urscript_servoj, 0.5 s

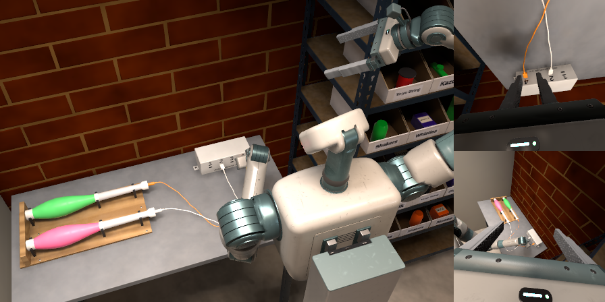R joints 14 132 55 122 -32 53 11, 315 -111 869, 58 59 -56, 77 -61 16, 128. L joints 19 -6 -28 101 -12 -89 25, 650 21 126, 57 -1 -82, 1 100 -1, 36. Torso joints 923. Base. Camera -588 459 1600, 66 -19 -73, -30 -95 -2
servoj([0.2449, 2.3093, 0.9637, 2.1267, -0.5518, 0.9244, 0.1898]) # right
rq_move(0) # right
servoj([0.3294, -0.1113, -0.4812, 1.7614, -0.2123, -1.5575, 0.4430]) # left
rq_move(184) # left
set_torso([0.923])
set_base([0.000, 0.000, 0.0000])

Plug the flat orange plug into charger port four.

servoj([0.2441, 2.3095, 0.9626, 2.1267, -0.5532, 0.9239, 0.1898]) # right
servoj([0.1384, -0.0530, -0.5305, 2.2123, -0.2709, -1.8170, 0.3945]) # left
